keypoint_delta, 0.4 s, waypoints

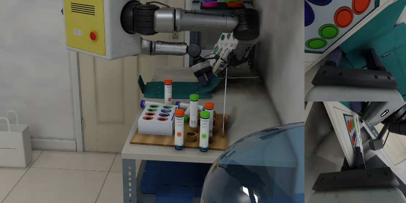R 373 516 2042, -11 33 94, -86 -50 8, 7. L 282 635 2070, 39 86 -32, -65 1 -76, 64. Base. Camera 1528, 0 34 94, 100 0 0

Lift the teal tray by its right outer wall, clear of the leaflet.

R497500506499507496512514497 L501507486495503505493504495 B500500500
